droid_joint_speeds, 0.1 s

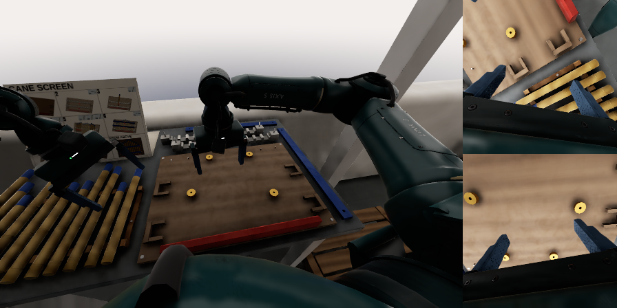R joints 95 32 -86 109 -83 95 -103, 406 -91 114, 0 0 -100, 0 100 0, 110. L joints 85 54 -74 110 -71 88 -85, 405 159 128, -11 -37 -92, -61 76 -23, 110. Torso joints 303. Base. Head -18 42. Camera 109 -26 426, 71 -23 -67, -31 -95 0

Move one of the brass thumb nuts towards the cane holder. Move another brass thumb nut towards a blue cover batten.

[-0.03, 0.01, -0.02, 0.02, -0.03, -0.03, 0.01, 0.00, 0.47, -0.36, -0.53, 0.01, -0.19, 0.01, 0.33, 0.00, 0.017, 0.000, 0.000, 0.00, 0.00, 0.00]
